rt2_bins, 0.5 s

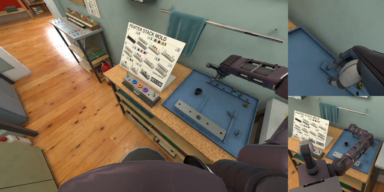R 549 -463 60, -1 -1 -100, 73 -68 0, 17, tips 12 24 105, 20 54 105, 5 54 105, -8 34 55, -18 33 50. Base. Camera 123 -6 509, 57 -2 -82, -3 -100 0

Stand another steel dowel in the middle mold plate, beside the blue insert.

0 136 112 121 129 128 122 199 128 128 128 128 128 128 128 128 128 128 128 128 128 128 128 128 128 128
